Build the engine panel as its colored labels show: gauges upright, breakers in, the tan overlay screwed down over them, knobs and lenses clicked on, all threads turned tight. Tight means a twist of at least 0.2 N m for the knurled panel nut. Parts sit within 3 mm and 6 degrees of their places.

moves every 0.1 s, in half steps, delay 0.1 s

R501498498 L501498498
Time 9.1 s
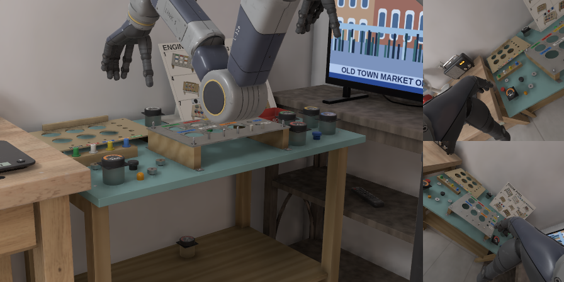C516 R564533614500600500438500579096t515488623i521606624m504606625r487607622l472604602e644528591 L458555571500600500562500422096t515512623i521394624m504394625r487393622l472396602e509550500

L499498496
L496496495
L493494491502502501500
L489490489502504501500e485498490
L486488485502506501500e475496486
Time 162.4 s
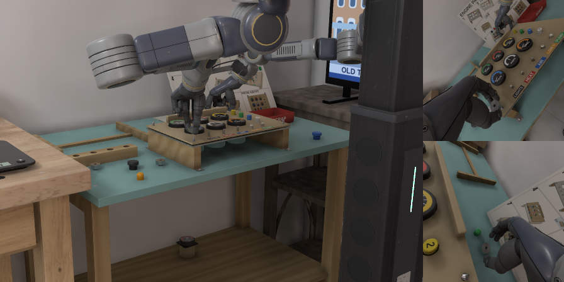C516 R508614724500600500403500523038t515520624i524574626m506573625r490540566l478539560e605552689 L489597623500600500529500404018t515471624i524439625m506437626r490458556l478458551e454540530

hold
hold
L504500499498500507500
L504502499495500512500
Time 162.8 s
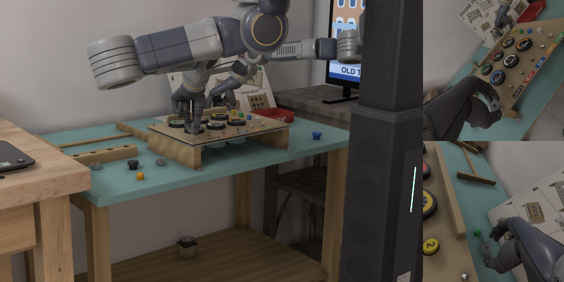C516 R508614724500600500403500523038t515520624i524574626m506573625r490540566l478539560e605552689 L489597623499600500529500404018t515471624i524439625m506438625r490457556l478458551e454541530

L504504499496500509500
L502506499
L502508499
L501508498
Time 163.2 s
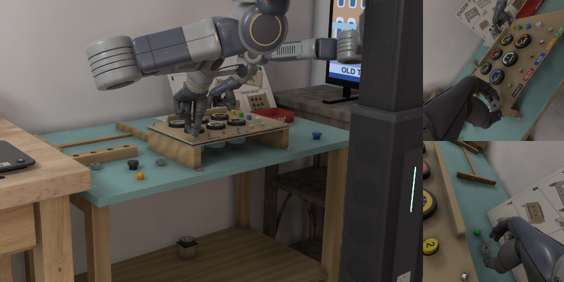C516 R508614725500600500403500523038t515520624i524574626m506573625r490540566l478539560e605552689 L489598623494600498529500404018t515471624i524439625m506438625r490457556l478458551e453542534

L501508498
L502508499
L502508499e499498502
L502506499500508500500
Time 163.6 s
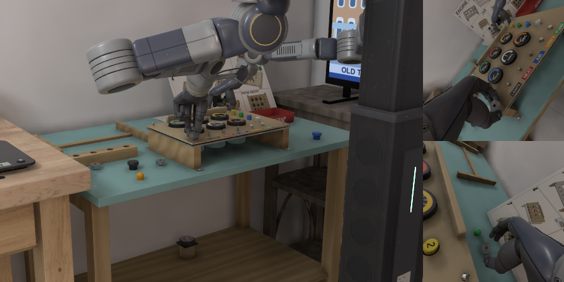C516 R508614724500600500403500523038t515520624i524574626m506573625r490540566l478539560e605552689 L489600623494600498529500404018t515471624i524439625m506438625r490457556l478458551e453543534

L501504498498544499500
L503502497495578497500
L501500498496574499500e488366516
L501500498498556499500
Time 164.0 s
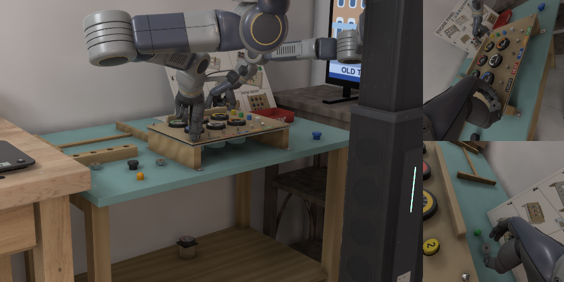C516 R508613724500600500403500523038t515520624i524574626m506573625r490540566l478539560e604552689 L489601623494600498491497400017t516470624i524439625m506437625r490457556l478458551e452530532

L501500498498546499500e501410541
L499500498498544499500e502452529
L498500501498546499500e496516501
L500500500498554499500e493580483
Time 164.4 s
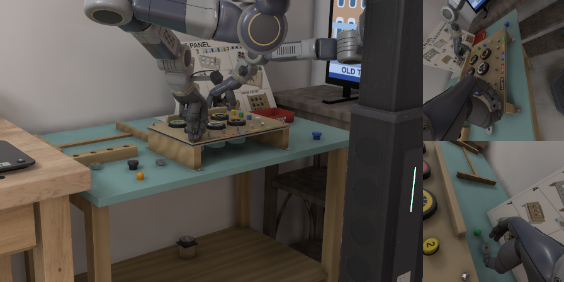C516 R508614724500600500403500523038t515520624i524574626m506573625r490540566l478539560e604552689 L489601623494600498460495408017t516471624i524439625m506438625r490457556l478458551e452511539

L500500500498560499500e494606487
L502500499498560499500
L502498499498540499500
L502498499498516499500
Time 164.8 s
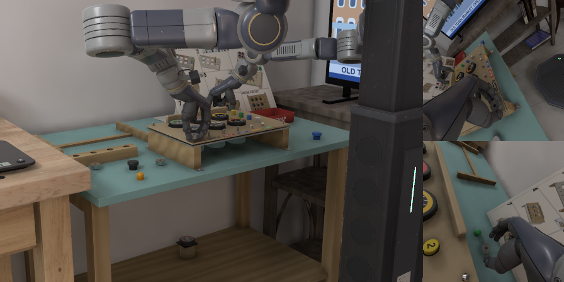C516 R508613724500600500403500523038t515520624i524574626m506573625r490540566l478539560e604552689 L489601623494600499423495436017t517471625i524439625m506438625r490457556l478458551e451527537

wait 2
Lt497491497i499503499m500505498
Lt499496499i500501500m500502499
Lt500501500i500499500m500499500
Lt500502500i500498500m500498500
